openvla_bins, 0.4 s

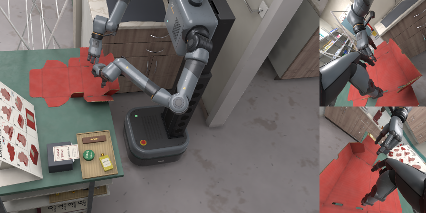R -369 -252 1947, -32 60 73, -2 77 -64, 57, tips 16 -3 124, 28 96 125, 6 44 75, -13 40 66. L -318 -149 1836, -31 51 80, 39 84 -38, 50, tips 17 -1 124, 28 -92 125, 6 -44 75, -13 -40 67. Base. Camera 1580, 20 -57 -79

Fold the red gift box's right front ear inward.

142 105 137 104 162 163 149 128 128 128 128 128 128 128 128 128 128 128 128 104 124 162 107 122 153 134 128 128 128 128 128 128 128 128 128 128 128 128 128 128 128
